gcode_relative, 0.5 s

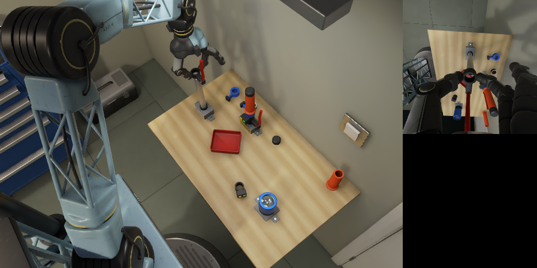R 579 386 1113, 0 -4 -100, 100 -2 0, 26, tips 0 -26 175, 30 95 176, 0 23 177, -30 95 176. Camera 238 -302 2019, 20 45 -87, 79 -60 -13

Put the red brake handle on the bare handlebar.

G91 G1 X1.9 Y0.0 Z-31.4 A-2.7 B0.1 C0.5 S11.3
